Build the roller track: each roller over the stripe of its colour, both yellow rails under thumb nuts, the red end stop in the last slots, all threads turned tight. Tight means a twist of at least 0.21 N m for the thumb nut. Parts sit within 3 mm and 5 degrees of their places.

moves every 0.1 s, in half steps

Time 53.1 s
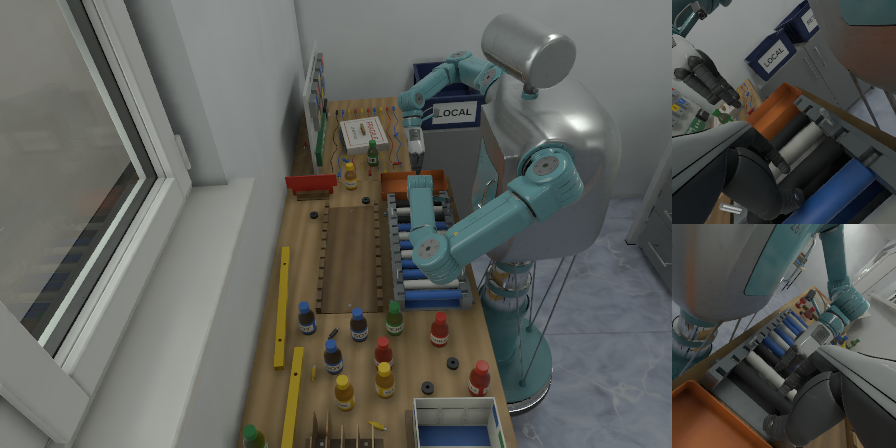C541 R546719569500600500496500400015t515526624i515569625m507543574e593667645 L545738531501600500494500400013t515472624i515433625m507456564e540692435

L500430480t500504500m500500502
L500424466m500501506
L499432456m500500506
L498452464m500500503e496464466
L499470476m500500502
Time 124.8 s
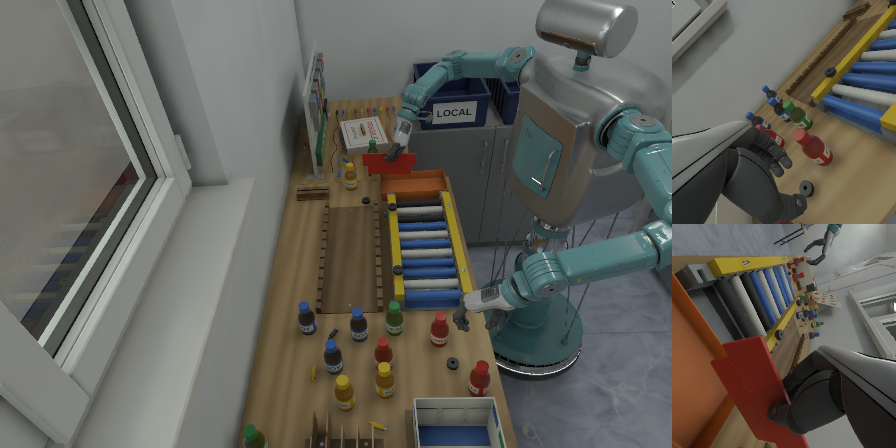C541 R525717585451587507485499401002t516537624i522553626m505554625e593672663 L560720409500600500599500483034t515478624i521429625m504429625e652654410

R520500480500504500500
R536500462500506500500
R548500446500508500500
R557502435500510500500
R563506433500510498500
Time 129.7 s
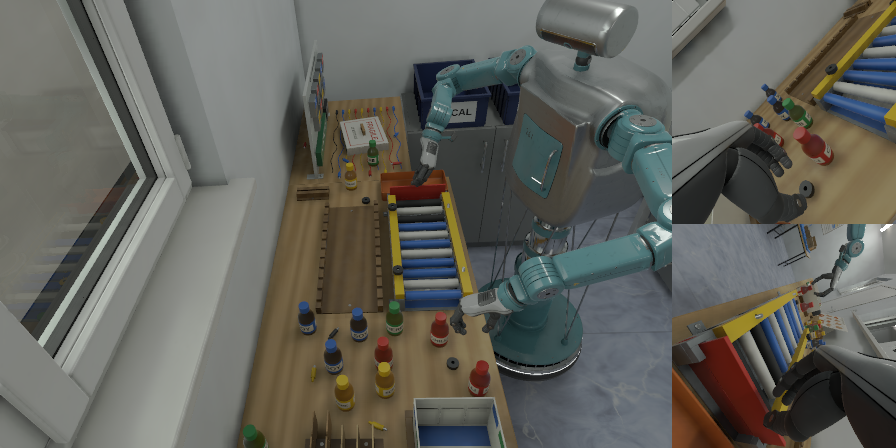C541 R544724562454589499494496400022t516528625i522565626m505565626e588683654 L558722408500600500599500483034t515478624i521429625m504429625e650655411

R429458512493512475500t499498500i499503500 L481526494
R409478514491512473500 L477532493
R399492517491512471500 L475536491
R397502518493514471500 L475538491
R397510518493514471500 L475536491
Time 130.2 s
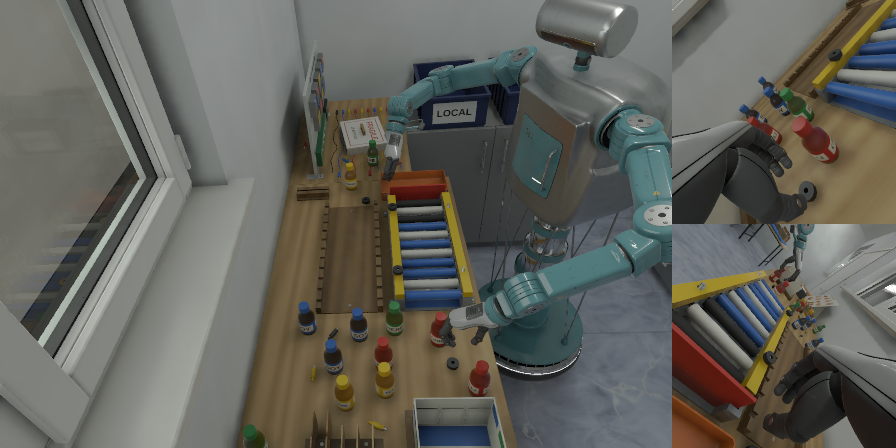C541 R519721566478598497481493402024t515527625i521566626m504566626e579679647 L551731406500600500599500483034t515478624i521429625m504429625e641659413

R403526517491514471500 L477534491
R411544518491512471500 L479530492
R433564514494510479500 L485526496
R457574509497508488500 L490520497
R479564506499504494500 L496514498
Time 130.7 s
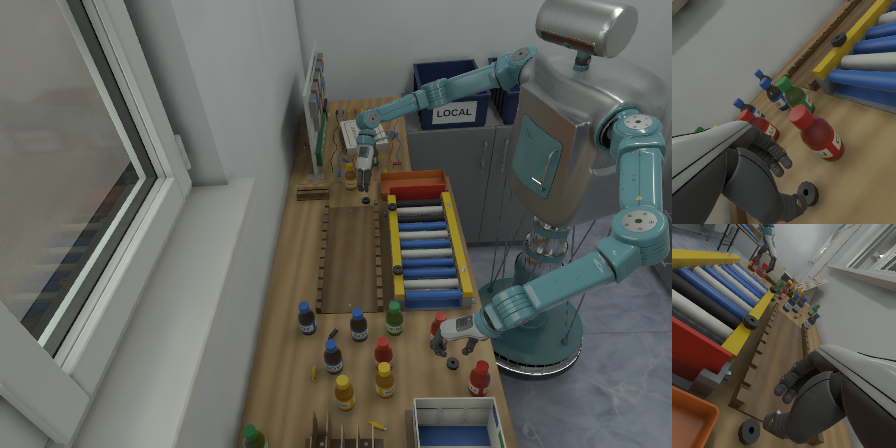C541 R502735569498600491471491405024t515527625i521566626m504566626e571683630 L547738405500600500599500483034t515478624i521429625m504429625e634664416

R493544505 L498508498
R498522502
R500506502502502502500
R500500500
hold
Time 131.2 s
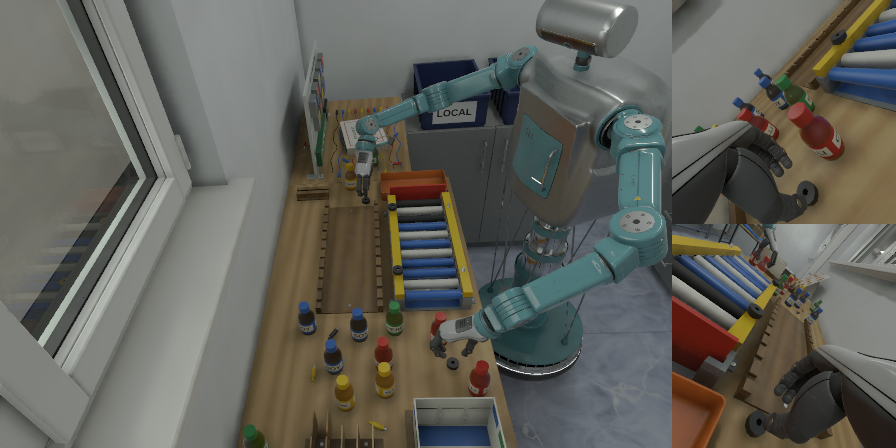C541 R502739569498600492471492405024t515527625i521566626m504566626e571685627 L547739405500600500599500483034t515478624i521429625m504429625e634664416

hold
hold
L498500498
hold
hold
hold
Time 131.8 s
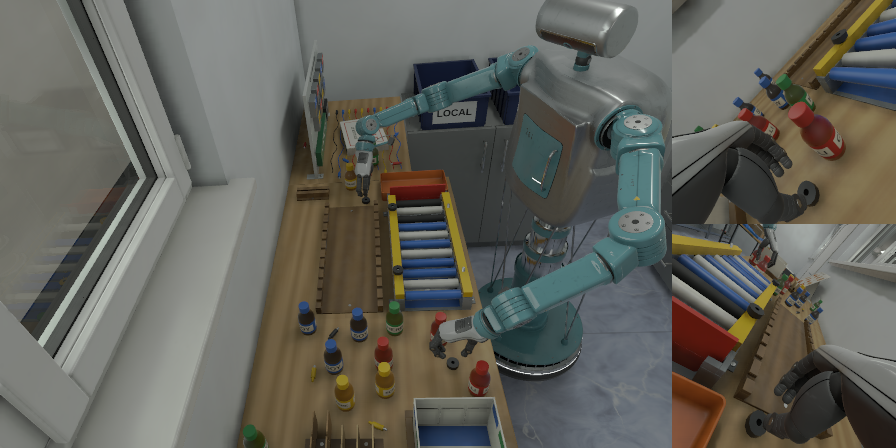C541 R502739569498600492471492405024t515527625i521566626m504566626e571685627 L547739404500600500599500483034t515478624i521429625m504429625e634665416

R501502508t500496500i500504500m500504500 L500512500500498500500t500504500i500496500m500496500
R504506514t500491500i500509500m500509500e503496512 L502520500
R503514510 L502516500
R500520504 L500508498
R500526500 L500514500
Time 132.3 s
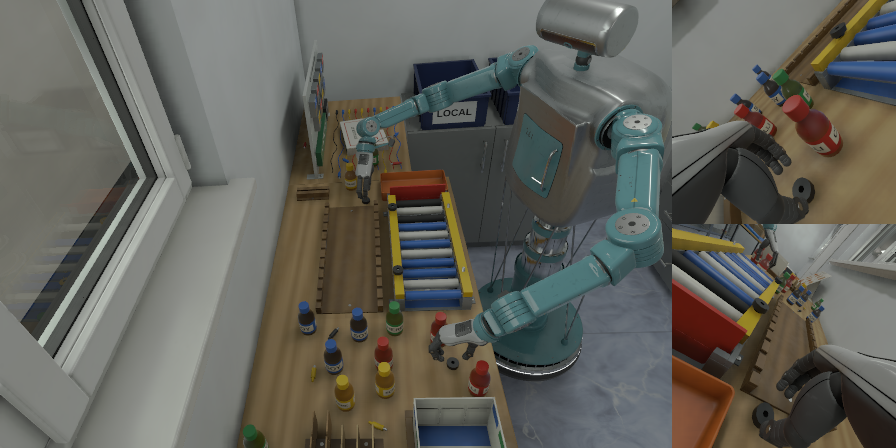C541 R502741571498600492471492405041t515519625i521575626m504575626e571685628 L547742404500600500599500484042t515482624i521425625m504425625e633666417

R500528500 L500522500
R500530500 L500530500
R500532498 L500532500
R500526498 L500524500
R500516500 L500516500
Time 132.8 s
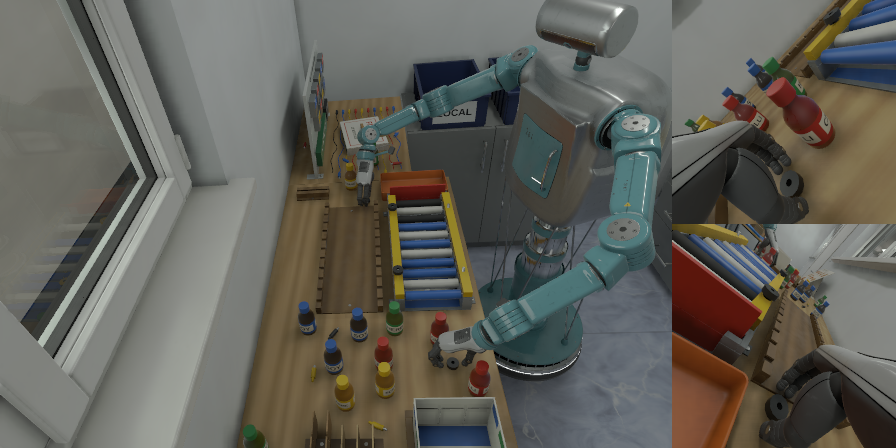C541 R502749571498600492471492405042t515518625i521575626m504575626e572688624 L547749404500600500599500484042t515482624i521425625m504425625e631671419

hold
R500502500
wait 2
Rt500507500i500493500m500494500 Lt500495500i500504500m500504500
hold
Rt500507500i500493500m500494500 Lt500495500m500504500
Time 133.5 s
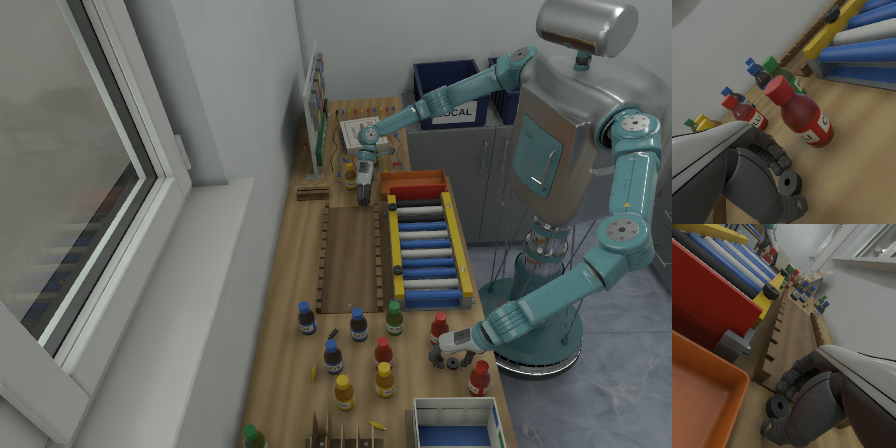C541 R502750571498600492471491405036t515521625i521572626m505573626e572689624 L547750404500600500599500484038t515480624i521427625m504427625e631671419

Rt500506500i500492500m500494500 Lt500497500i500503500m500504500
Rt500505500i500492500m500494500 Lt500497500i500503500m500504500
Rt500505500i500491499m500494500 Lt500497500i500503500m500504500
Rt500500499i500490499m500499500 Lt500497500i500503500m500504500
Rt500505499i500494499m500498499 Lt500497500i500503500m500504500
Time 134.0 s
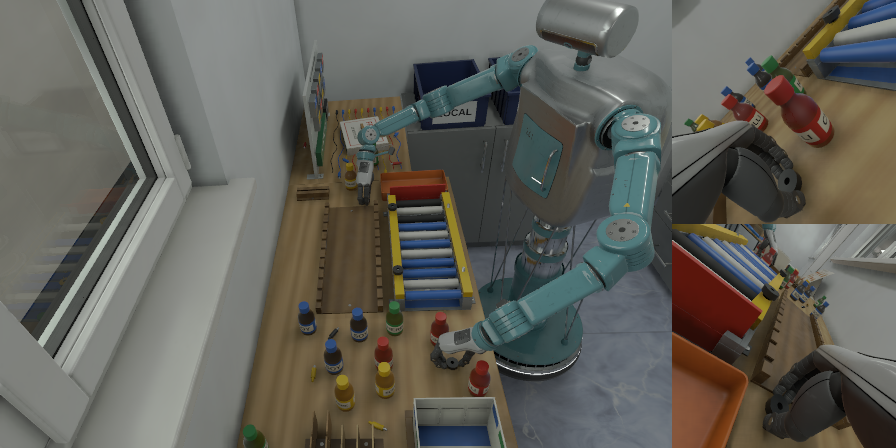C541 R502749570497600491470491405023t515526625i521564627m504565626e572688624 L547750404500600500599500484026t515474624i521432625m504434625e631671419

Rt501511497i500493497m500497498 Lt500497500m500505500
Rt502516496i499492497m500496498 Lt500502500i500503500m500499500
Rt502516496i499491497 Li500503501
Rt501511497i499493498
Rt501512497i500492498 Li500504500
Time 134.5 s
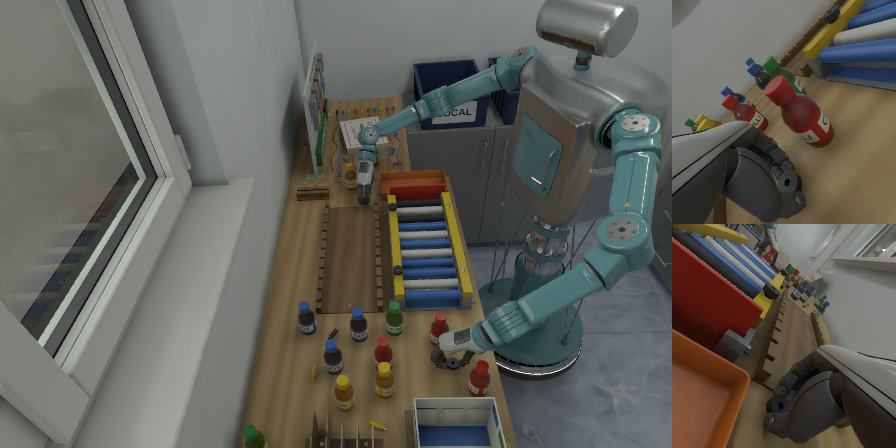C541 R502750571498600492471492405021t515528624i521563626m504565625e572689624 L547750404500600500599500484026t515476624i521436626m504434625e631671419

Rt501513497i500491498 Li500506500
Rt502515496i500490497m500495498 Lt500499500i500502499
Ri499490497 Lt500494499i500503499m500502500
Lt501490498i500503498m500503499
Rt501510498i499493498m500497499
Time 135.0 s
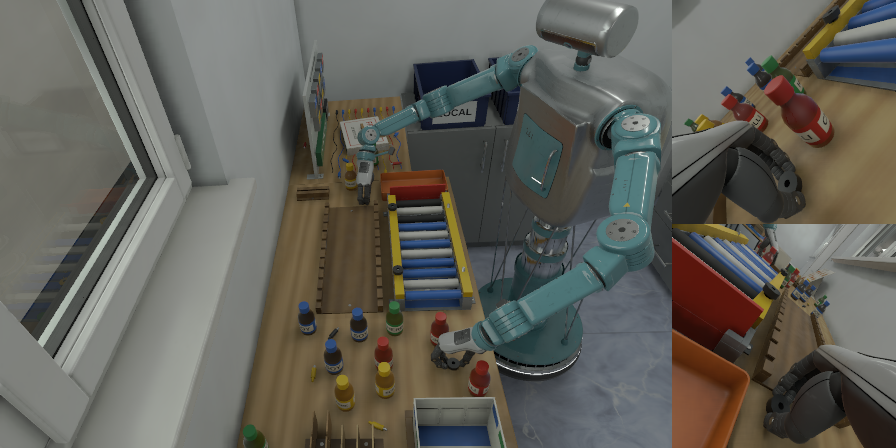C541 R502750571498600492471492405021t515528624i521563626m504565625e572689624 L547750404500600500599500484023t515474624i521438625m504435625e631671419

R500494500t501512497m500496499 L500492500i499506499
R500478500t501514497i499492498 L500478500t501492498i499508498m500502499e505480493
R502452498t501511497i499493498m500497499 L500452500t501492499e509466487
R508426497498498500500 L500424500500506500500e516456484
R519410492498494500500 L500404502500514500500
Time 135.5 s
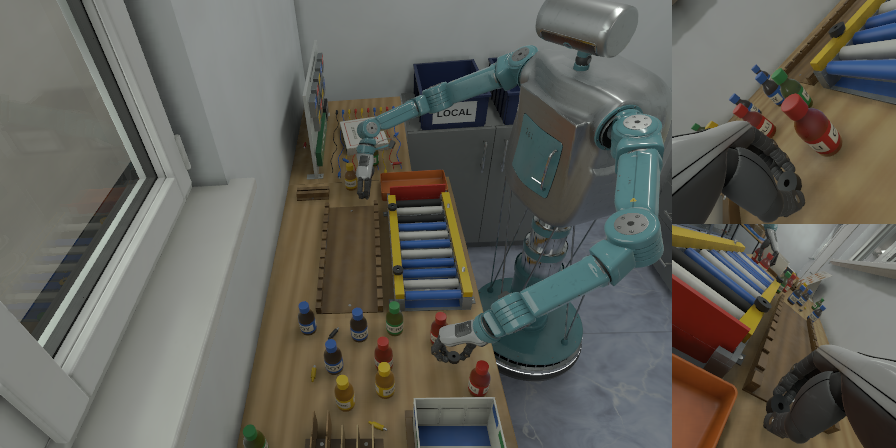C541 R503740570498600492471491405021t515528624i521563626m504565625e572685629 L547740404500600500598500482022t515474624i521438625m504436624e633665416

R534408484500492500500 L503398508500522500500
R551418472500490500500t501512497i500492497m500496499e504470540 L507404525502526500500t501490498
R568436464500490500500t501514497i500491497 L516416549502528500500
R582458459500490498500t501515496i500490497m501495498 L522440572500528500500t502488497i500509497
R590474456500490498500 L526466590500528500500t502487497m501503500e527478491
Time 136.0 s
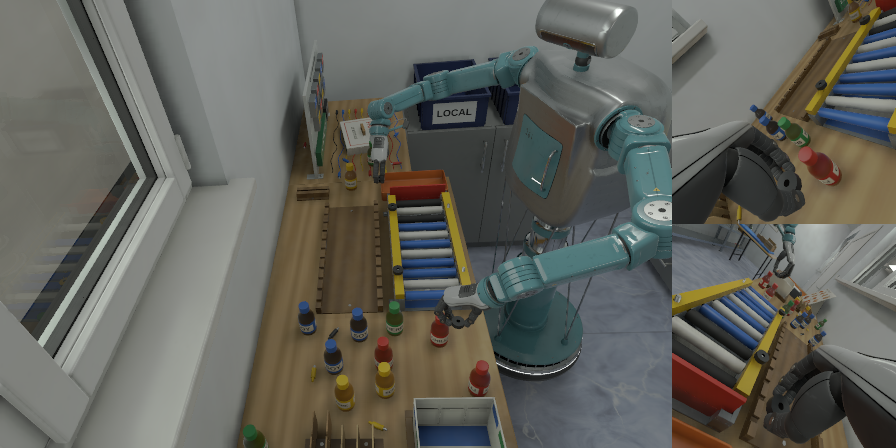C541 R518721563498600492479491403021t515528624i521563626m504565625e574679639 L550717414500600500592500460021t515473624i521438625m504436624e640656413

R591488453500490498500 L527486600500528498500
R593496451500490498500 L528496602502528498500i499509497
R593500451498490498500 L530500601502528500500m500503499
R593500451498490500500 L530502601502528500500
R593502451500490500500 L530504603502528500500
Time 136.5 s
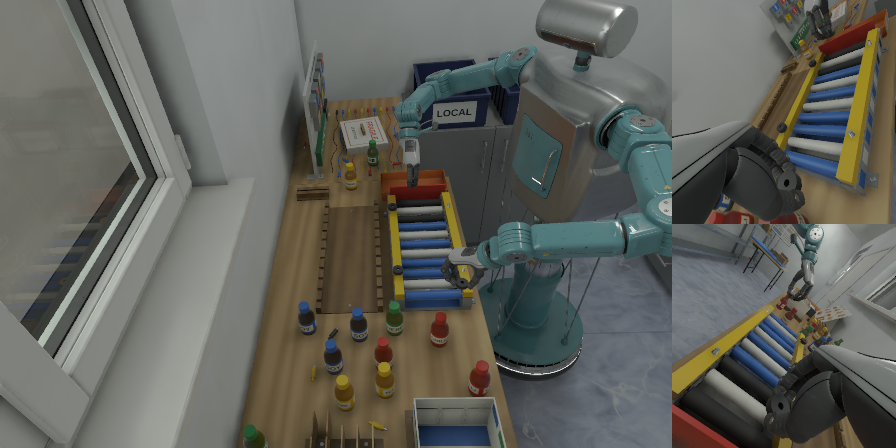C541 R543719550499600491488491401021t515528624i522563626m505565625e576681641 L558715441500600500579500438021t515473624i522438625m504436625e644654412

R593504451500490500500 L528510604500528500500e486496504
R589508454500490498500 L527520598500526500500t502492498i499507498m500502499
R586516456500490498500 L524532588502524500500
R570522464500492500500 L520542566502518500500
R544524477t502511497i499493498m500497499 L510540535t501491498
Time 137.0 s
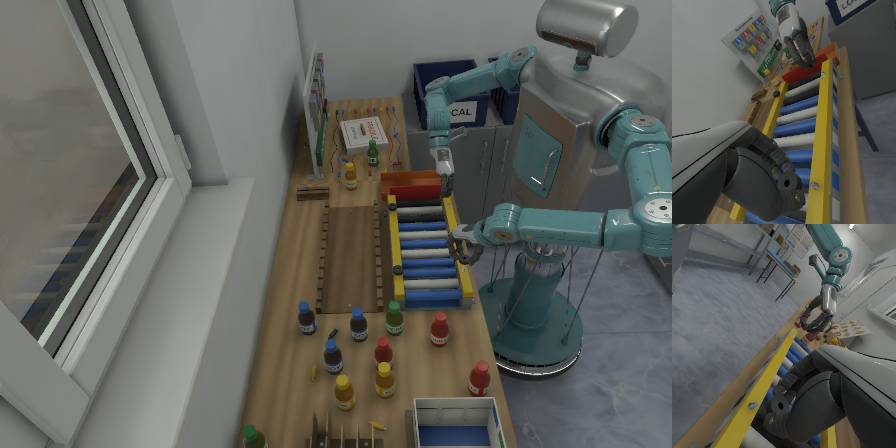C541 R566723538499600492496492400021t515528624i522563626m505565625e576687636 L564722465500600500563500422022t516474624i521438625m504436625e639656413

R519520490 L504528514
R507510495 L502512504
hold
hold
hold
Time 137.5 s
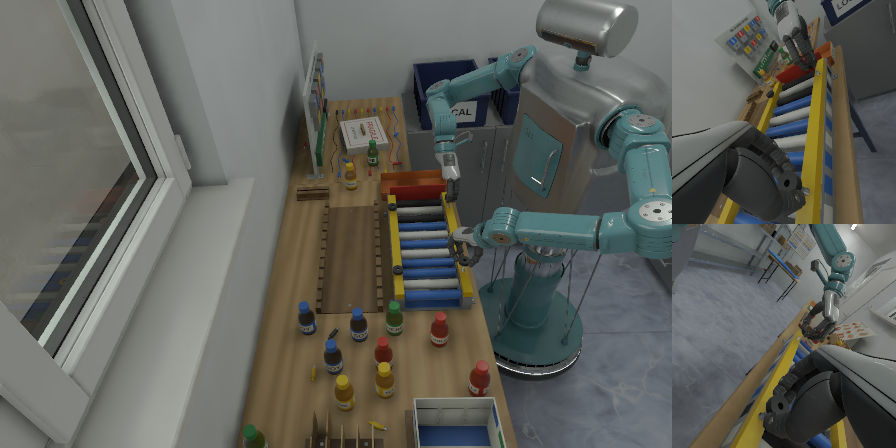C541 R568725536499600492496492400021t515528624i521563626m505565625e577689635 L565726466500600500562500422021t516474624i521438625m504436625e639657414

R498504500500500498500 L500506502502502498500
R498510498502500498500 L500512502
R500516498 L500516502502502498500
R500518498 L500518500
R500516500 L500516500
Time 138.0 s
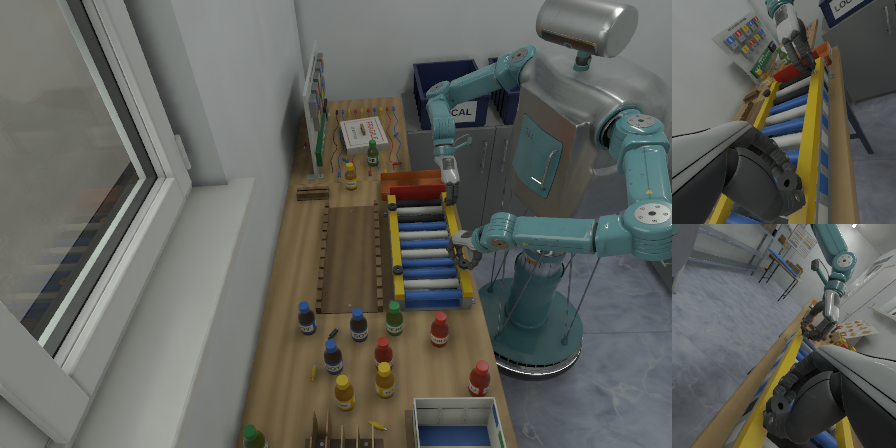C541 R568729536501600492496492400021t515528624i521563626m505565625e577690634 L565729467501600502561500421021t516474624i521438625m504436625e637658414

R500514500 L500514500
R500512500 L500512500
R500508500 L500508500
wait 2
R500500500
hold
Rt501508498i499495498 Lt500493499i500505499m500501500
Rt500503500i500498500m500499500 Lt500498500i500502500m500501500
R500498500t500499500i500501500m500501500 Lt500501500i500499500m500499500
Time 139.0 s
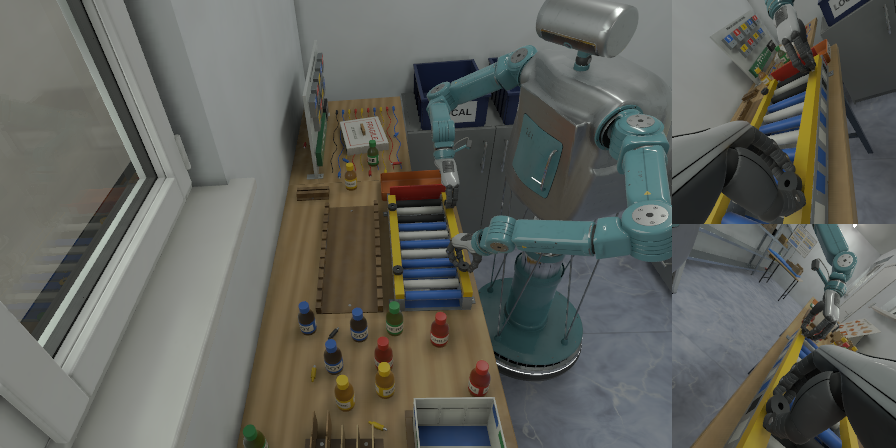C541 R568731536500600492496492400022t515528624i521563626m505565625e578691634 L565731467501600502561500421022t515474624i521438626m504436625e637659414

Rt500499500i500501500m500502500 Lt500501500i500499500
R500500500502500500500t500498500i500502500m500502500 L494500501t500501500i500498500m500498500
R500502498508500499500t500498500i500502500m500502500 L466500502498500500500t500502500i500497500m500497500
R501504494514500500500t500495500i500506500m500505500 L440500503496500502500t500504500i500494500m500494500e450498520
R517502474510500501500t500497500i500506500 L450500504t498501499i500493500
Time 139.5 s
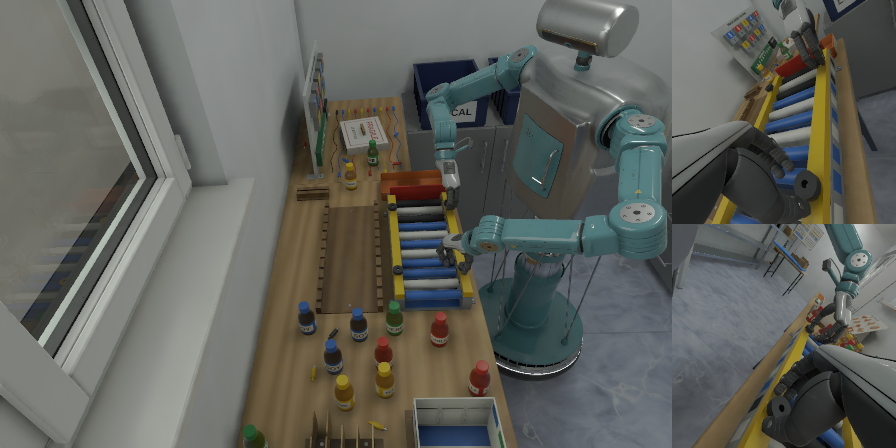C541 R569731535500600498496498400029t515524625i521567626m504569626e576690632 L559731467501600500561500421035t516483625i521434626m504432625e632659416

R534500466504500500500 L482500498t499497499
R542498513e506498515 L524500459t499497499
R530498565t501504499i500500499 L549498432t500497500
R486500552 L551498474
R447500510 L548498533m500499500
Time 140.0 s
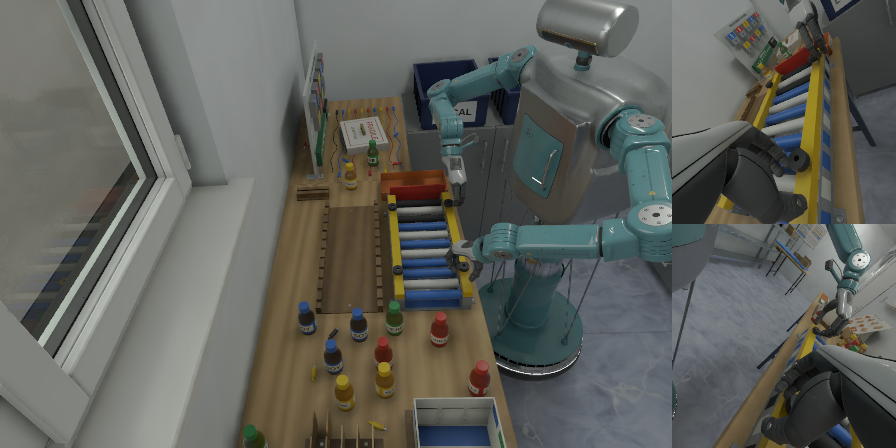C541 R574731540502600499497499400035t515523624i521571625m506574626e578689636 L564730460499600500562501421036t515478624i519424626m504429625e639659414

R420500501 L560504550i501502499
R417502511t500499500m498493498 L567504541i501508498
R451502477m499493498 L520506550i500508498m501507499
R494502430i499491499m499498499 L456504555i500502500m501511498e430500522
R524502445i500497500 L440504519i500499501m500504500
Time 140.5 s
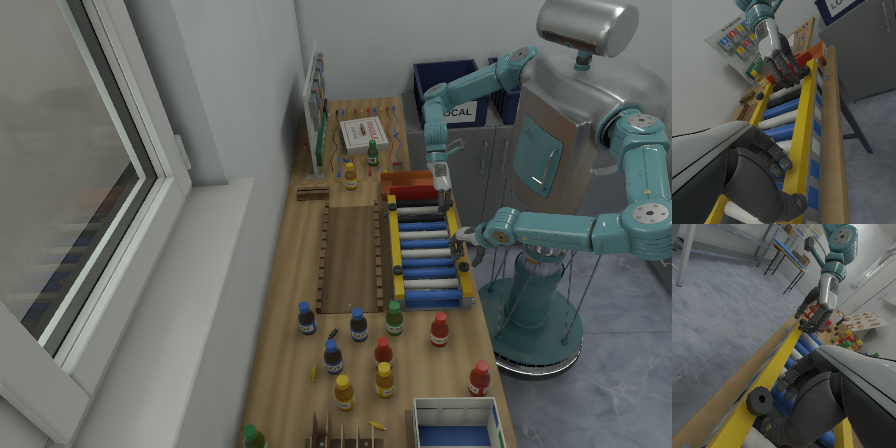C541 R562731532501600499497500400033t515522624i521571625m504570625e573689628 L566731473500600500561500421033t515478624i521430625m504430625e637659414

R543502491 L455502473m501500500
R558500499i500501500 L458498465m500499500
R563500489m500501501 L450498467m500499500
R549500523t508508500 L476498444t490494500
R524500570t504507500 L522498431t489487499
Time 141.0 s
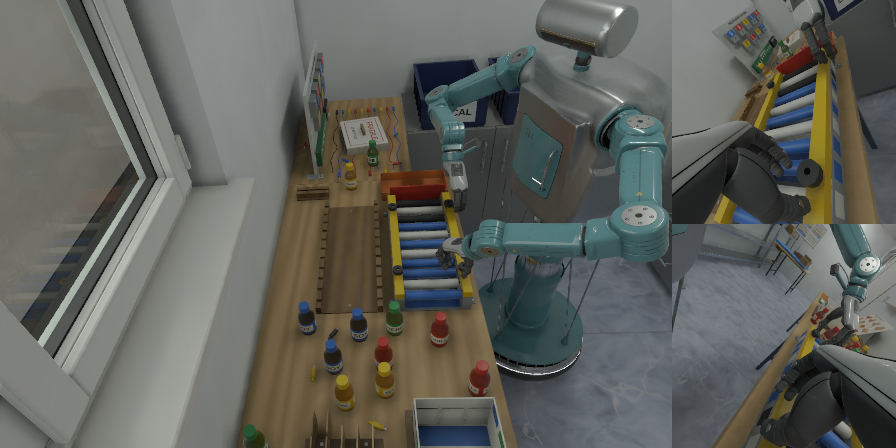C541 R574731533501600500497500400036t515521624i521571625m504572625e576691629 L559731463501600500561500421038t517481625i521428626m504429625e633660416

R486498556t501502500 L550496476t496495499
R451498510t499500500 L552498532t499499500
R420502501 L560504546t502501500e527488491
R415502512m499492498 L563504539i502509499
R451502477i499493499m500494498 L520504550i501509499
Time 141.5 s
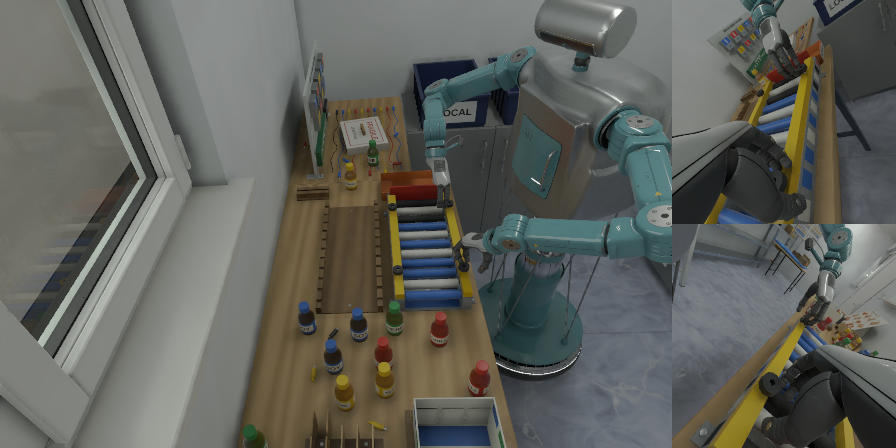C541 R561731540501600500496500400035t515523624i522575626m504571625e576688635 L573731467500600500561500421036t515477624i521428626m504424626e643658412

R496500430i499491499m500499499e474506430 L460502555i500502499m501510498
R524502445i500498500m500501500 L442504519m500503499
R543502491 L455502475i500498500
R558500499 L458498465
R563500491t507501500 L450498465m500499501
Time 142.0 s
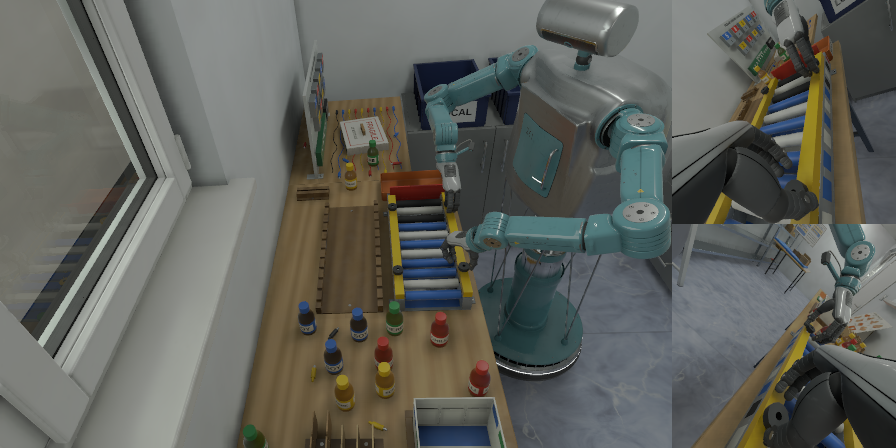C541 R571731532500600500497500400041t510515625i521571625m504571625e574690628 L562731468502600500561499421043t526487625i521429625m504429625e633660416

R549500523t509507500 L475500442t490495499
R524500568t504506500 L520500431t489488498
R486498554t500502500 L550498476t496495499
R451498510t499500500 L554496532t499499500
R422502501 L560502546t502501501e529488491
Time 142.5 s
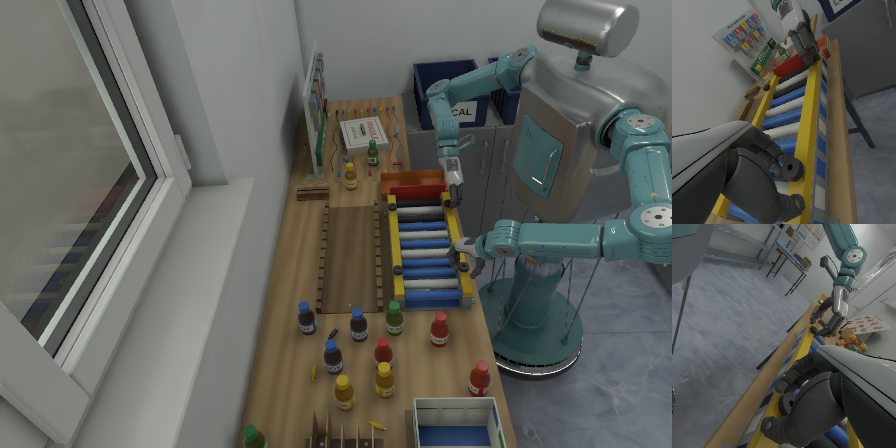C541 R569731539501600499497499400037t516523624i522572625m505578626e577689635 L567731463499600500562501421039t513477624i520421626m503426626e640660413

R417502511m499492499 L563504541i501510500e531488490
R451502477m499493499 L520504550i501509499m501507498
R492502430i498491499m500499500 L460502555i500502500m501510497
R522502445i499497500 L440504517m500503499
R543502491i499500500 L455504473i500498500
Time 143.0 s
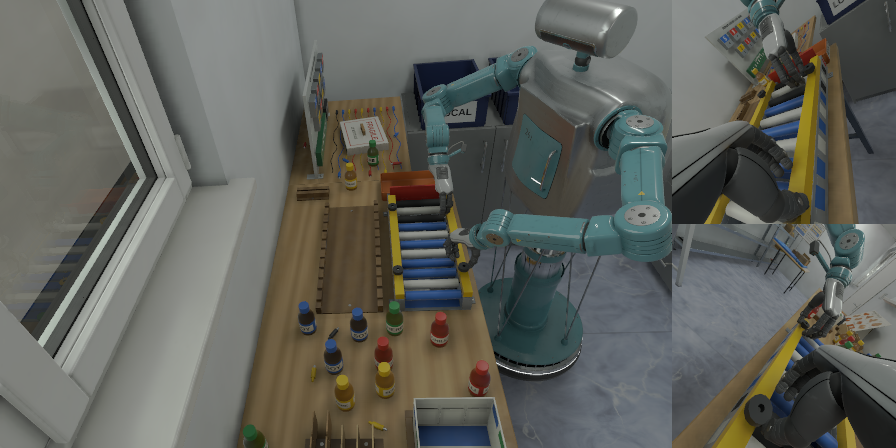C541 R563732531501600500497500400034t514522624i521570625m504571625e573689626 L565732472501600500561499421034t517478625i521430625m504430625e635660415

R561500501i500501500 L458498467m500499501
R563500491 L450498467
R549500523t509507500 L476498444t491492499
R524500568t504506500 L522500431t491487498
R488498554t500502500 L552498476t497496499e552488480
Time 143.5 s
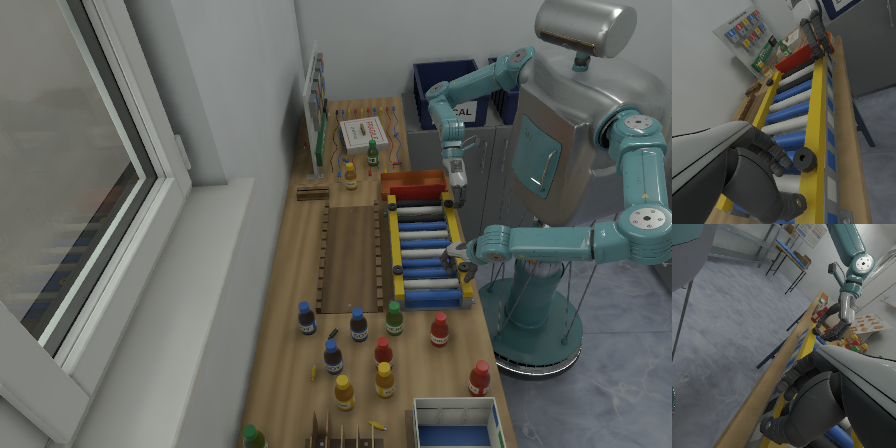C541 R575731540500600499496499400034t517523625i521571625m504572626e577690634 L562732459501600500561500421033t513477624i521429625m504429626e637661414

R451498510t499500500e490480503 L554496532t500499500
R420502501 L560502548t502501501
R415502512m498493498 L563504541t502501500i501510499
R453504477m499494499 L520504550t501501500i500508499m502507498
R494502430i500492499m500499500 L460502555i500502500m501510497
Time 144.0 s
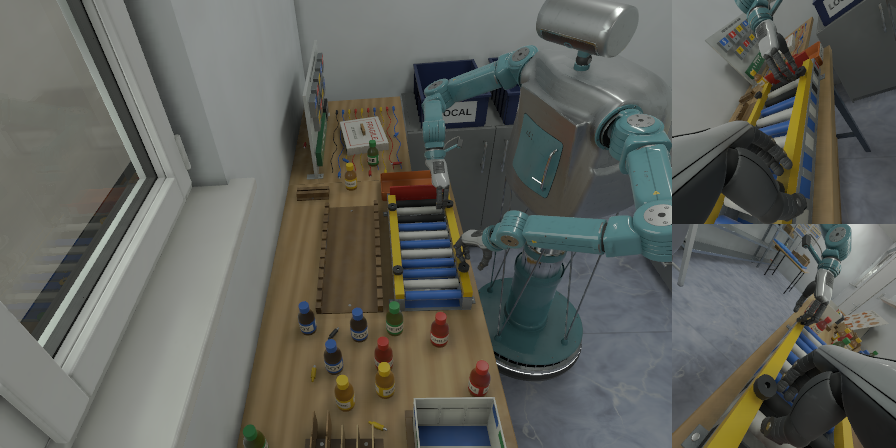C541 R561732539501600499497499400034t516522624i521573625m504571625e574687633 L572731469500600500561500421034t515477624i521430625m504427626e642659413

R524502445i500498500 L440504517i500499500m500503499
R543502491 L455504473
R558500499 L458498467m500499501
R563500491 L450498467
R549500523t509507500 L476498444t490494499
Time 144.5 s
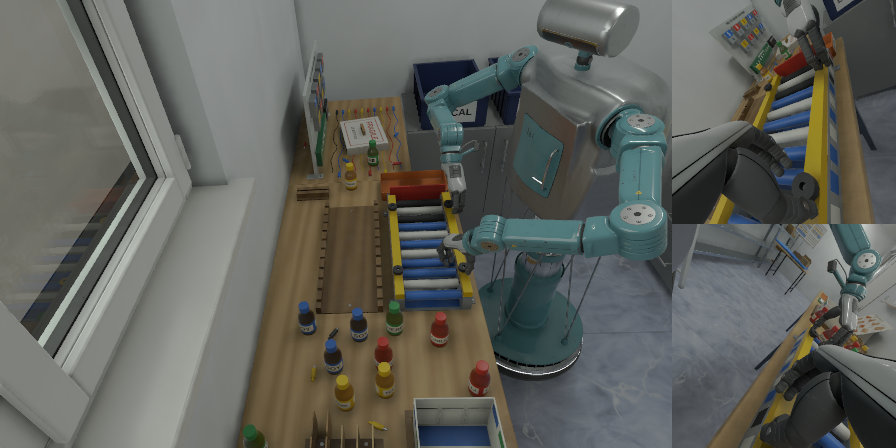C541 R574732532500600499497499400036t514520625i521571625m504571625e574691627 L559732466501600500561500421041t519485625i521429625m504429626e632661416

R524500568t504507499 L520500431t489487499
R488498554t500502500 L551498474t496495499e548492482
R451498510t499500500 L554496530t500499500e531484488
R420502501 L560502546
R415502512 L563504541i502510499
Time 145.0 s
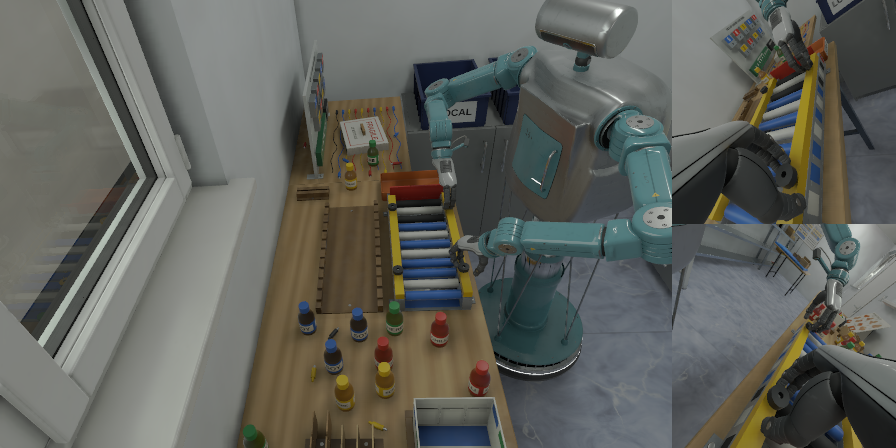C541 R564732540501600499497499400038t516523624i522579626m505573626e576688635 L570731465499600500562501421040t515477624i521425625m503420627e641659413

R451502477m499494498 L520504550i501509499m501507498
R494500430i500492499m500499500e472506431 L460504555i501502500m501510497
R524502445i500498500 L440504519i500499500m500503499
R543502491 L455502473
R561500501i500501500 L458498465m500499501
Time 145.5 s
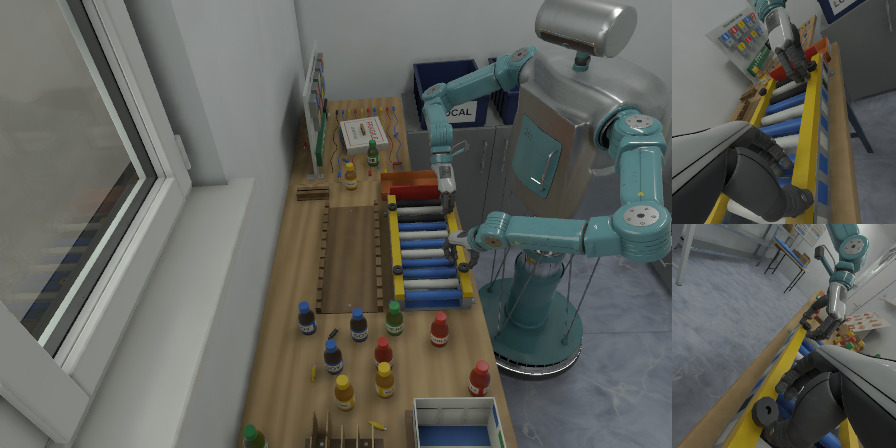C541 R567732533500600500496500400037t508519624i521571626m504571625e573688628 L564732470502600500561499421036t525480625i521429625m504429625e634660415

R563500491 L450498467
R549500523t509507500 L476498444t490494499
R524500568t504506500 L520498431t490488499
R488498554t500502500 L552498476t497495500
R457500507t499500500 L548498531t499499500e525488491
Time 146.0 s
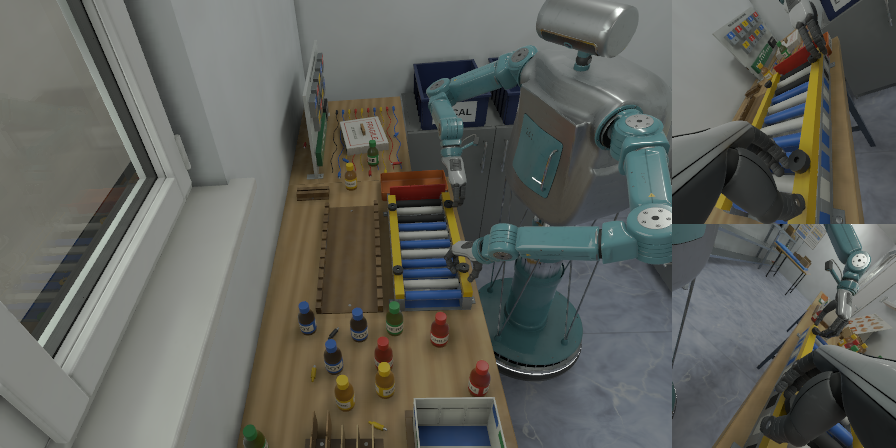C541 R574732540501600499497499400035t516523625i521571625m506574626e577688636 L564731460499600500562500421036t513477624i519423626m504429626e639661414

R451502489m499498499 L528504537t502501500i501501500
R468502498m498495499 Li501508500
Rm499493498 Li501508500
Ri499497500m499493498 Li501508499
R493502505m500492498 L508502501i501508499
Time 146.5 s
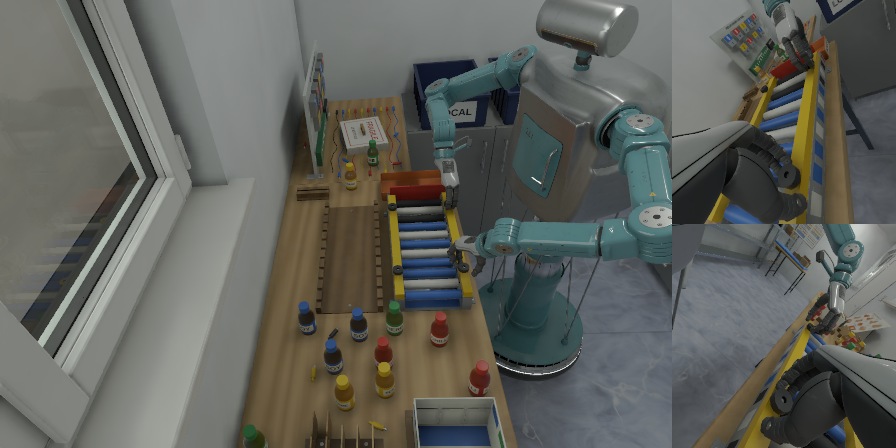C541 R569732538501600499497499400037t516523625i521574626m503575626e576687634 L567732464500600500561500421037t515478624i522426626m504426626e640660413

R470502516i499496500m500491498 L533502508i500508499m500503499
R444502520i499495499 L555502520i499508498
R456502481i499490498m500493498 L519504540m501509498
R488502431i500488498m500502500 L458504555i500498500m501511497
R522502441i500498500m500504501 L438504523i500495501m501503499
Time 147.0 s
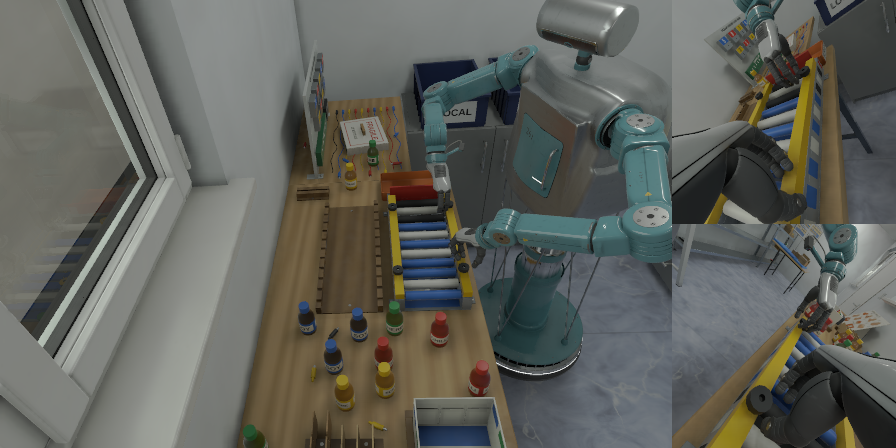C541 R562732534501600499497499400030t516523625i521569625m504567624e573687629 L569732472500600500561500421031t515478624i521433624m504430625e638660414

R543502489i500502501 L455502475m500499500
R559500501m501502501 L460498464m500498501
R563500489 L448498468
R550500516t509507500m500501500 L472498447t487495499e504496498
R528500567t505508499 L516498428t487487499m500499500e542494483
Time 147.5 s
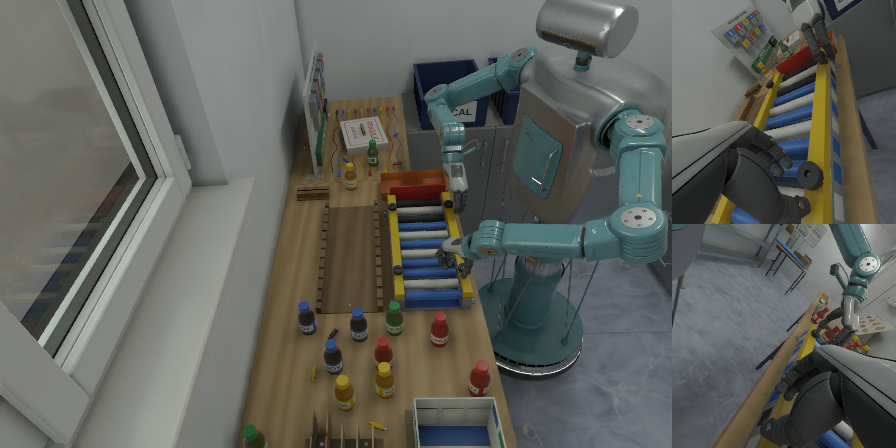C541 R574732535500600500496500400034t516522625i521571626m504571625e575690629 L559732462501600500561500421036t515480624i521429625m504429625e633661416

R491498559t501502500 L549498468t496494499e552492480
R453498513t499500500 L554496528t501499500
R421502499t498499500 L558502546
R413502514i500501500m499494499e488476499 L567504541i501509499
R448502482i499495499m499493499 L526504549i501509499m501505499
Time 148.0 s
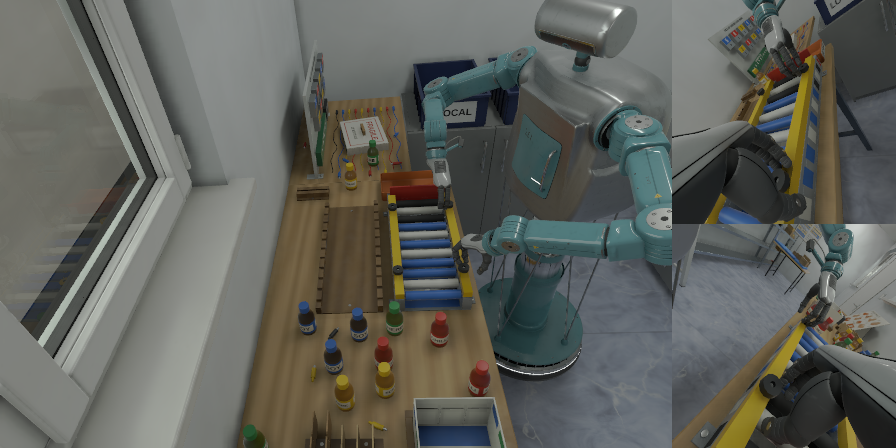C541 R563732540501600499497499400038t515523624i522579626m504573625e575686635 L571732466499600500562500421040t514477624i521427625m503419627e643660412

R490500433i499491499m500498500 L469504560i501504500m502512498
R522502441i500498499 L440504523i501500500m500504499
R541502487m500501500 L453504475m500501500
R557500502i500501500 L458498465m500499500
R565500491t507500501 L448498468i499499500
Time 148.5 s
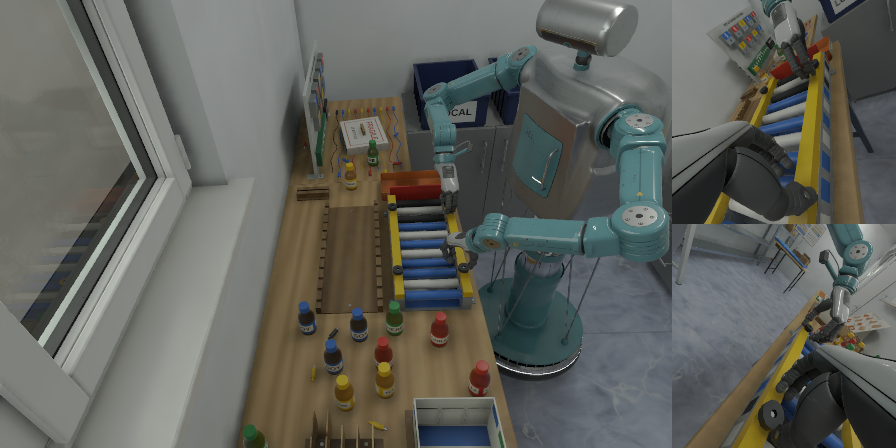C541 R568732532499600500496500400036t498520622i521571625m504571625e573688628 L562733470502600500561499421037t532481624i522429625m504429625e634662416

R559500520 L473496443
R549498561t521506502 L511494416t475494500e542494483
R493500541t510506500 L528498465t478491499e535490486
R452502489t502501500 L527502541t496497499
R453502473t499500500 L514502551t502500500
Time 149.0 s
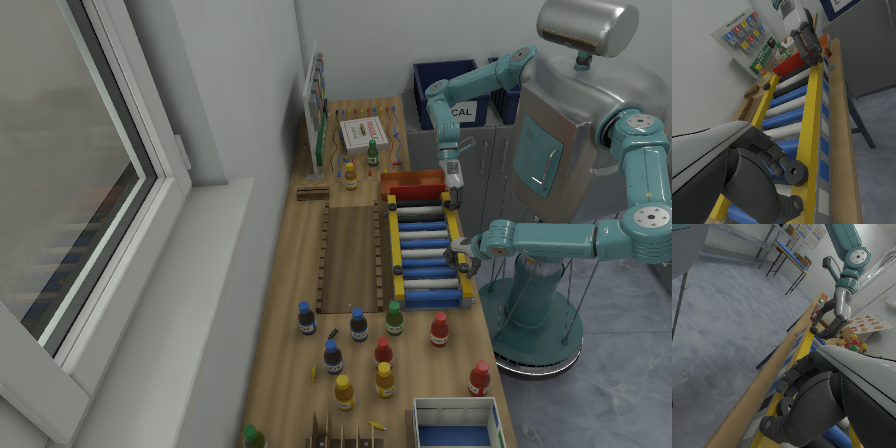C541 R570732537501600499497499400034t517523625i521572625m504572625e575688633 L564732465500600500561500421033t512477624i520428625m504429625e638661414

R472502487 L507504523t504501501i501501500
R496500496
hold
R500500500t500502500i500498500m500498500 Lt501498500i500502500m500502500
Rt500508500i500493500m500492500 L500500500t501492500i500507500m500507500
